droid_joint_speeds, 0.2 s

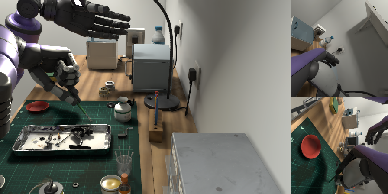R joints 84 -10 -92 104 25 -91 30, 600 276 78, 64 -26 -72, 37 93 0, 0, tips 25 68 217, 29 94 219, 12 79 110, -18 75 98, -39 73 89. L joints 18 23 16 142 15 -83 120, 739 524 331, 91 -40 -1, -37 -85 37, 168, tips 26 18 216, 37 -182 218, 7 -183 219, -22 -184 213, -49 -181 180. Torso joints 416. Camera 817 -739 563, 4 91 -42, 100 -3 3

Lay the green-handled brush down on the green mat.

[-0.19, -0.09, -0.05, -0.04, -0.18, -0.07, 0.00, 1.00, 0.000, 0.000, 0.000, 0.000, 0.000, 0.000, 0.000, 0.000, 0.000, 0.000, 0.000, 0.000, 0.000, 0.000, 0.000, -0.01, 0.00, 0.01, 0.00, 0.01, 0.01, 0.00, 0.00, 0.000, 0.000, 0.000, 0.000, 0.000, 0.000, 0.000, 0.000, 0.000, 0.000, 0.000, 0.000, 0.000, 0.000, 0.000, 0.003]
